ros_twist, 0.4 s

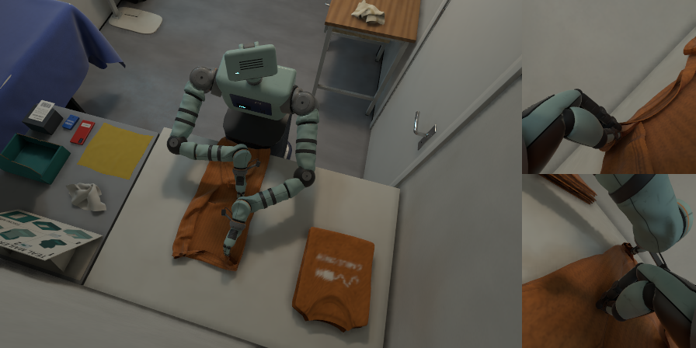R 488 63 14, 19 4 -98, 96 19 19, 0, tips 10 40 102, 17 35 103, 2 40 105. L 756 87 43, 56 0 -83, -83 0 -56, 0, tips 12 -34 104, 18 -40 105, 5 -36 103. Base. Camera 936 275 1315, -40 -11 -91, -29 96 1

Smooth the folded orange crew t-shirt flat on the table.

right_twist: {linear: {x: 0.000, y: 0.000, z: 0.000}, angular: {x: 0.00, y: 0.00, z: 0.00}}
right_gripper: {position: 0.000}
right_thumb: {thumb_x: 0.000, thumb_y: 0.000, thumb_z: 0.000}
right_index: {index_x: 0.000, index_y: 0.000, index_z: 0.000}
right_middle: {middle_x: 0.000, middle_y: 0.000, middle_z: 0.000}
left_twist: {linear: {x: 0.013, y: -0.007, z: 0.029}, angular: {x: 0.01, y: 0.09, z: 0.00}}
left_gripper: {position: 0.001}
left_thumb: {thumb_x: 0.000, thumb_y: 0.000, thumb_z: 0.000}
left_index: {index_x: 0.000, index_y: 0.000, index_z: 0.000}
left_middle: {middle_x: 0.000, middle_y: 0.000, middle_z: 0.000}
cmd_vel: {linear: {x: 0.000, y: 0.000}, angular: {z: 0.000}}
